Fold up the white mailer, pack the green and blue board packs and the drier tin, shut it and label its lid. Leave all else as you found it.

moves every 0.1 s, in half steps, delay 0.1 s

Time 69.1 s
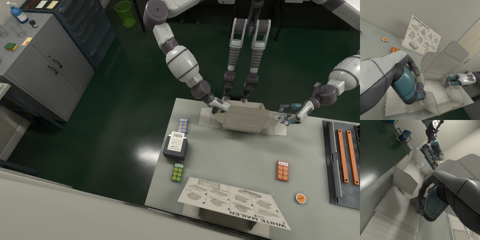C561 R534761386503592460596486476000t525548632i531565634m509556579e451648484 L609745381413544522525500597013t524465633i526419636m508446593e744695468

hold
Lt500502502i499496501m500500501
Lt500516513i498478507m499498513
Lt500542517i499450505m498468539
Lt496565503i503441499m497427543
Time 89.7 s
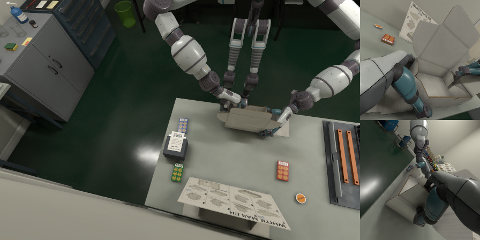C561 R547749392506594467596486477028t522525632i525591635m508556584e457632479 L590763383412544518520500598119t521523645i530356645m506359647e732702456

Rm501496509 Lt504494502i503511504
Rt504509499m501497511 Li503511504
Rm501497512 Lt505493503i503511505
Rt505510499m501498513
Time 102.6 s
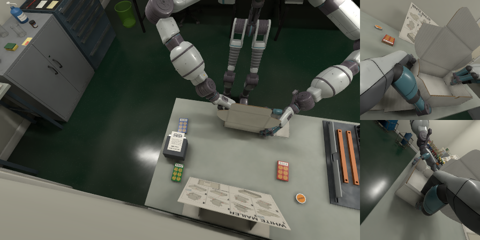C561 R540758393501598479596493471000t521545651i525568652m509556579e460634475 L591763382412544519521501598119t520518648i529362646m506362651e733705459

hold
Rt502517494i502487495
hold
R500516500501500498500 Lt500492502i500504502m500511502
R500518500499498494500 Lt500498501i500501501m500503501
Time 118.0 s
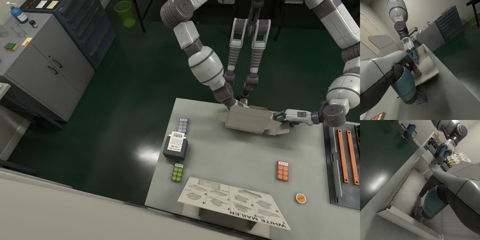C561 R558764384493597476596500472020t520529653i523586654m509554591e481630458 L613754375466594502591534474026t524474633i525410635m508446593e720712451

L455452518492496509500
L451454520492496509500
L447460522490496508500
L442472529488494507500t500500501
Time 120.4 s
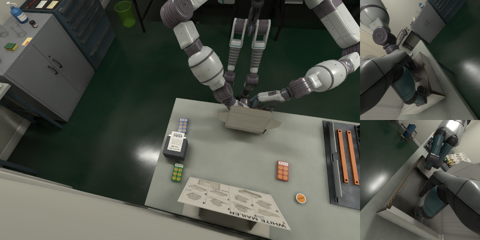C561 R558764384493597476596500472020t520529653i522586654m509554591e481630458 L586751393477594474595516473027t524475634i525410635m508446593e719712450

L501482496t505501501
L501472496t503500500
L503466492502500501500t501499500
L511454483505500496500t499499499
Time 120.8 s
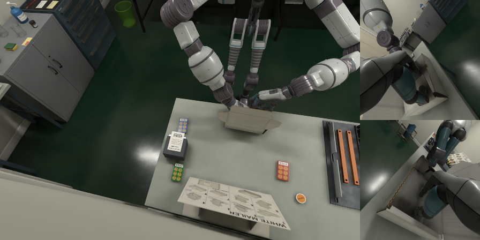C561 R558764384493597476596500472020t520529653i522586654m509554591e481630458 L586745393476594475595517473028t528476634i525410635m508446593e720710450

L520448470506500492500t498498499
L533458455506502487500t498498499
L538476451508502488500t497499499e497468479
L526490464
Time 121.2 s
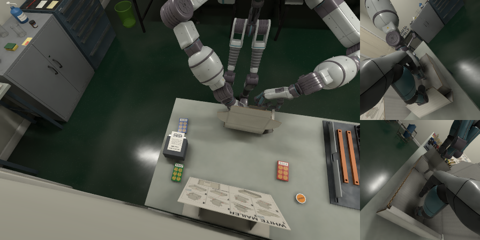C561 R558764384493597476596500472020t520529653i522586654m509554591e481630458 L593736385483596479596511473026t525474633i525410635m508446593e719704445

hold
hold
hold
hold
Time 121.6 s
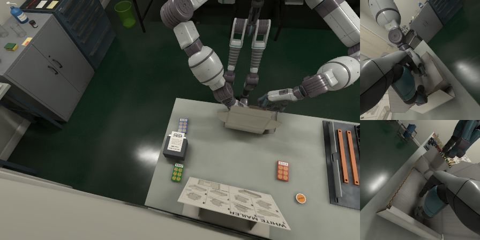C561 R558764384493597476596500472020t520529653i522586654m509554591e481630458 L594735385483596479596511473026t524474633i525410635m508446593e719703444

hold
L499506497
hold
L499506497
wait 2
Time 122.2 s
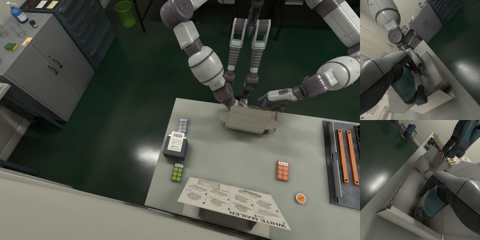C561 R558764384493597476596500472020t520529653i522586654m509554591e481630458 L594736385483596479596511473026t524474633i525410635m508446593e719703445

hold
Lt500501502i499498503
Lt500507511i498489513
Lt500520519i497475518
Lt499532517i498467514
Lt500532508i499474505
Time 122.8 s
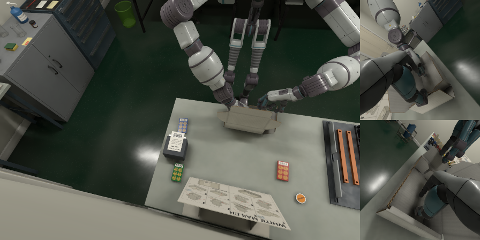C561 R558764384493597476596500472020t520529653i522586654m509554591e481630458 L594736385483596479596511473058t524493652i521383654m508446593e719703445

Lt497520500i500487499
hold
Lt498503499
hold
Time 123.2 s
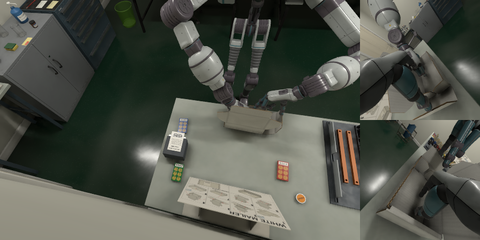C561 R558764384493597476596500472020t520529653i522586654m509554591e481630458 L594736385483596479596511473085t522514652i521370653m508446593e719703445

Lt499498501
L511500491t500490501i500504501
L529492481t500487501i500507502
L544484477i500509502
L547484476t500491501i500510501
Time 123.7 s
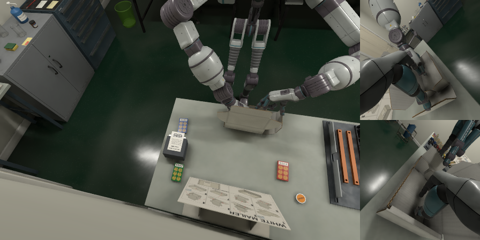C561 R558764384493597476596500472020t520529653i522586654m509554591e481630458 L598734383483596479596511473074t521505653i521376654m508446593e722701446

L547488473t500496499i500511500
L546496471t500498498i500510499
L548500467t500495499i500510499
L548502467t500492500i500510500
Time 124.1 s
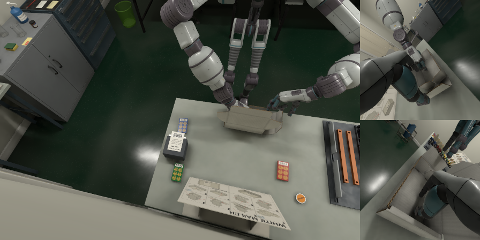C561 R558764384493597476596499472020t520529653i522586654m509554591e481630458 L608732379483596479596511473059t522497653i521390654m508446593e726699448

L548502467502500501500t500490500i500510500e519486511
L548506467504500508500t500489500i500511500e520490513
L549506466507500512500t500489500i500511500
L551508467507500512500t500490500i500505500
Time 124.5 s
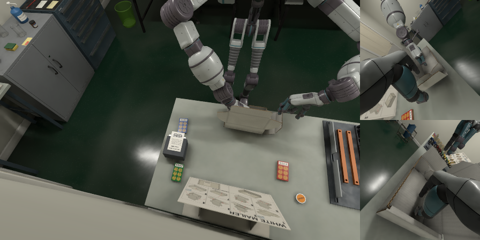C561 R558764384493597476596499472020t520529653i522586654m509554591e481630458 L619731373479596481595515473041t522486653i521403654m508446593e730697451

L542518470507500512500t500491500i500504500
L529538478508500513500t500499500i500503500
L518552483507500514500t500493499i501512499m500500497
L516556484507500514500t499500500i500502500m500499500
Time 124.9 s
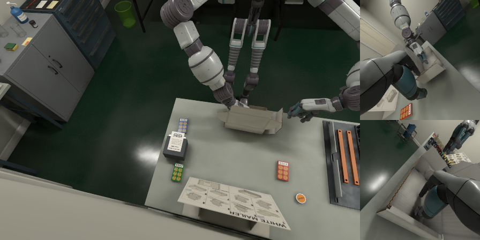C561 R558764384493597476596499472020t520529653i522586654m509554591e481630458 L626736369470594486593525474030t522478653i522408654m508446593e731701454

L512556486507500514500t500498500i500501500m500500501
L504558493507500512500i499496501e490528508
L498562496505500511500e488528507
L495562497505500511500e486530507
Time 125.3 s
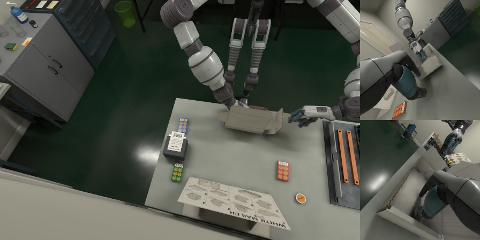C561 R558764384493597476596500472020t520529653i522586654m509554591e481630458 L628747367461591490590536475027t521475653i522410655m508446593e729707456

L497546498504500508500
L498524496
hold
hold
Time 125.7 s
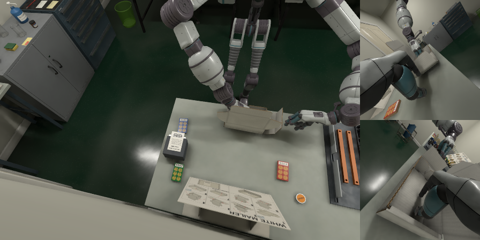C561 R558764384493597476596500472020t520529653i523586654m509554591e481630458 L627754367456590492588541475027t521475653i522409655m508446593e727711457

hold
hold
L484494502
L467482507
L453470509
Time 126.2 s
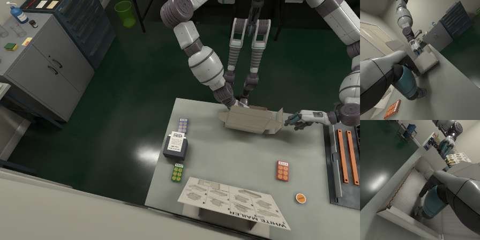C561 R558764384493597476596500472020t520529653i523586654m509554591e481630458 L624752368456590492588541476027t521475653i522409655m508446593e727710457

L445466511
L438470514
L434480516e484500484
L433488518e481502485
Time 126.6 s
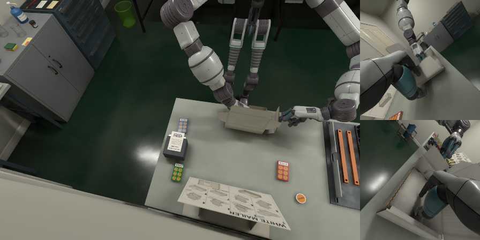C561 R558764384493597476596500472020t520529653i523586654m509554591e481630458 L614746371457590492588540476027t521475653i522410655m508446593e724710454

L431496517e477508484
L434508516e474516488
L437514516t500498500i500503500e473516487
L444518516499500497500t500499500i500502500
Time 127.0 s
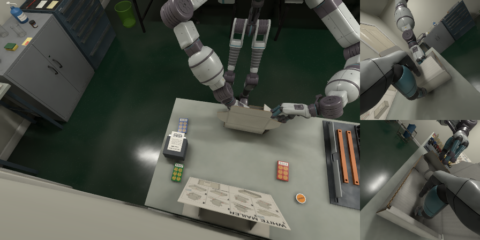C561 R558764384493597476596500472020t520529653i522586654m509554591e481630458 L598745376457590492588540476026t521475653i522411655m508446593e719713451

L450524514497500493500t500494499i501506499m500500499
L463528512496500488500t500498500i500500499m500499500
L479528503497500483500i500499500
L488524499494500479500
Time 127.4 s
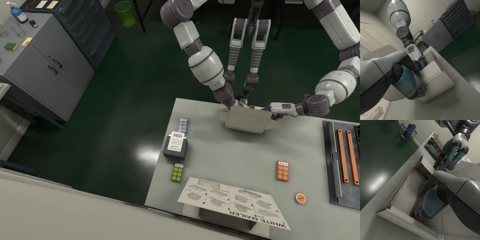C561 R558764384493597476596500472020t520529653i522586654m509554591e481630458 L591750378463592490591534475021t521472653i522414654m509446593e715713448

L491522499493500478500t500501500
L492520497494502479500t500497500i500503500m500501500
L495522497496502481500t501494499i501506499m500501497
L498522496495500482500t501493499
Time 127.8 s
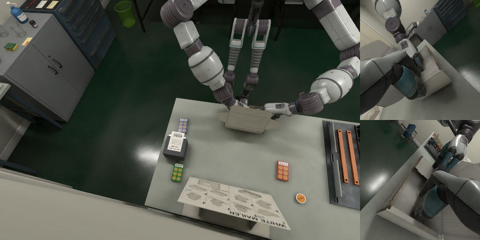C561 R558764384493597476596500472020t520529653i522586654m509554591e481630458 L590753379477596487594519473023t521472653i522413655m509446593e712710444

L501520496496498485500t501493499m500500497
L501514496m500500498
L501508496499500497500i500503500m500500498
Lt500495499i500504499
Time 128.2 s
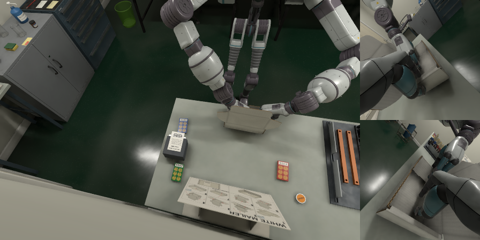C561 R558764384493597476596500472020t520529653i522586654m509554591e481630458 L590756378485598484596510474018t522469653i523415654m509446589e711709442

Lt500494499i500505499m500500498
Lt501493499i501507499m500500498
L498506496t501493499i501507499m500500498
L501512496501500503500t501492499i501507499m500500498
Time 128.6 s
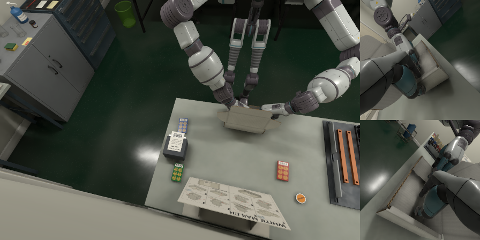C561 R558764384493597476596500472020t520529653i522586654m509554591e481630458 L591756378485598484596510473015t521467653i523418654m509446587e711709442

L506518494501500506500t501490498i501508498
L512520493503502509500t501489498i501508498
L513518492506502513500t501489498i501509498m500499499
L513512492506500516500i501509498m500499498e515510517
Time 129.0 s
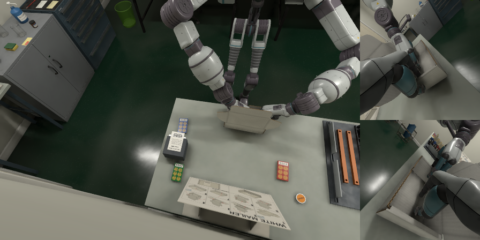C561 R558764384493597476596500472020t520529653i522586654m509554591e481630458 L592758378479597486595517473007t522461652i524422653m509446585e713711445

L513506492508500517500t501492498i501510497
L512502493507500519500t502492498i502511497
L509502494505500518500t502492498i502513496m500500499
Lt502491498i502515496
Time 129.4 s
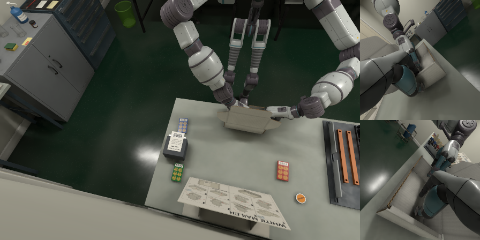C561 R558764384493597476596499472020t520529653i522586654m509554591e481630458 L594759378468594489592528474003t521457651i524422654m509445583e715714449

L502502494500500500500t502491498i502516496m500500498
L498504496496500485500t502490497i503517495
L495508497493500474500t502488497i503519494
L495512497491500470500t502486496i503520493m500500499
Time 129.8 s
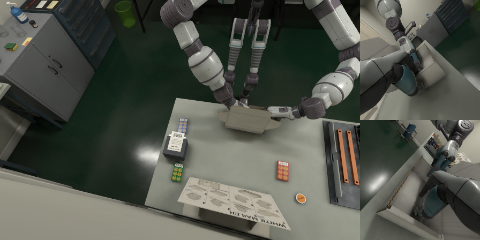C561 R558764384493597476596499472020t520529653i522586654m509554591e481630458 L594758378472595488593524473002t522457651i524423654m509445582e714712446

L497516498493500474500i503521493m500500499
L499520497495500482500t502484494m500500498
L502522494498500489500t502482494
L503522495t502481493
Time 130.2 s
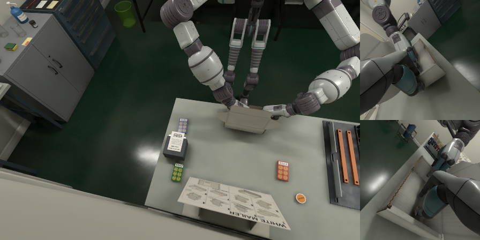C561 R558764384493597475596499472020t520530653i522586654m509554591e481630458 L593758378486598483596509473003t522458652i524424653m509445580e712709443

hold
hold
L509514494507500512500
L512506493511500527500e521516526
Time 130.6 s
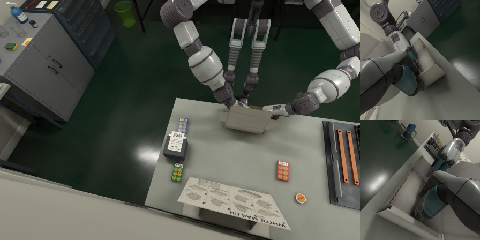C561 R558764384493597475596499472020t520530653i522586654m509554591e481630458 L593758378484597484596511473003t522458652i524424653m509445579e713709444

L513504492511500534500
L513502492510500536500t502482494i503521493m500499499
L512500493510500536500
L510500492511500531500t503484495i504523492
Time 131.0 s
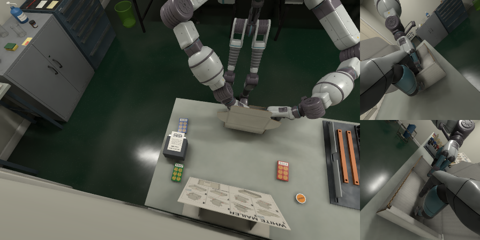C561 R558764384493597476596499472020t520529653i522586654m509554591e481630458 L594758378460591491589537474002t521455651i523422655m509444579e716716451

L507498493506500521500
hold
L502498494501498503500
hold
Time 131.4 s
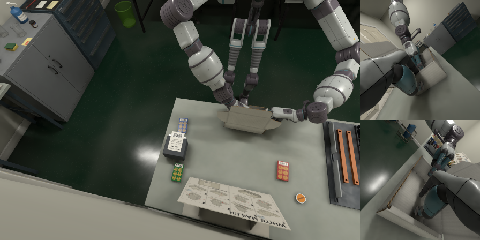C561 R558764384493597476596499472020t520529653i522586654m509554591e481630458 L594758377453588493586545475002t521456651i524422655m509444579e715719453

L503498495502500501500
hold
hold
L498498496496500488500
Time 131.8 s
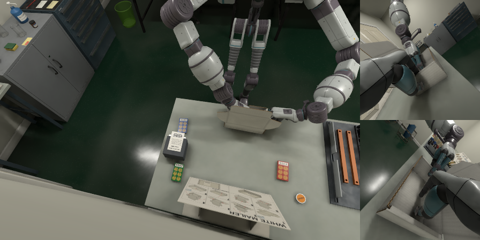C561 R558764384493597476596499472020t520529653i522586654m509554591e481630458 L594758377453588494586545476002t521456651i524423655m509444579e715719453

L495500497492500473500
L492502497490500464500e501452462
L494504498488500463500
L495512497489500466500
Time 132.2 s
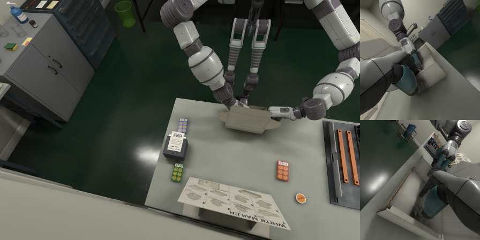C561 R558764384493597476596499472020t520529653i522586654m509554591e481630458 L594758378470595488593526474002t522457652i524424654m509444578e715711446

L498520496493500471500
L501520496496500481500
L502522494499500487500
L503522495
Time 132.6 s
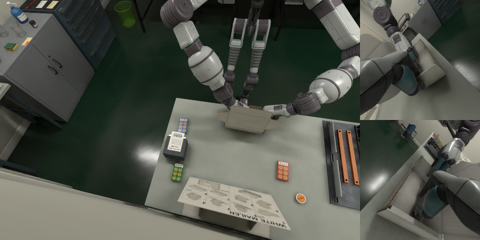C561 R558764384493597475596499472020t520530653i522586654m509554591e481631458 L593758378486598483596509473003t522458652i524425653m509444578e713707442

Lt501480493i503519493
hold
hold
L509514494505500511500
L512508493509500526500
